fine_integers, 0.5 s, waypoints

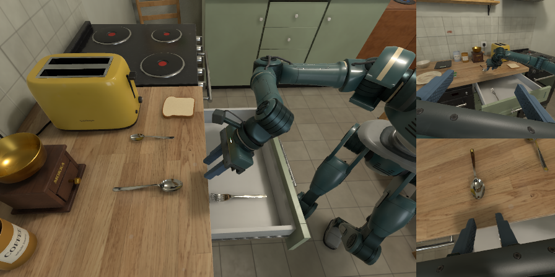R 567 -420 220, 49 -39 -78, -70 -71 -9, 36. L 362 76 447, 44 -89 -9, -88 -41 -25, 110. Camera 791 -237 697, -48 -41 -78, -67 74 2
56723,-41973,22045,25840,-11112,9508,3565,36167,7587,44730,15314,-12538,16441,11000

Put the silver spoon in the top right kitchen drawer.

68385,-51831,20138,25256,-11082,11052,3865,36180,7586,44725,15311,-12539,16437,11000
